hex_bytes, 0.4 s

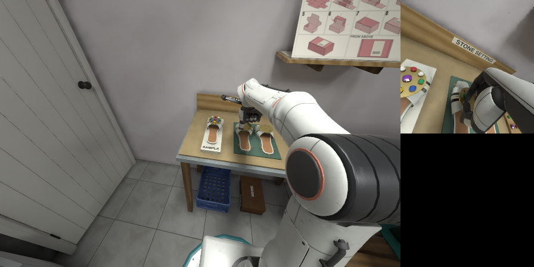R 249 467 626, 0 100 -1, 54 1 84, 0, tips 24 51 155, 27 78 157, 9 63 96, -14 59 85, -30 57 77. Base. Camera 1364, 0 64 77, 100 0 0

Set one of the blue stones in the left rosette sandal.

7FE7FD81D800800800FFF800800800800800800800800800800800800800800800800800800
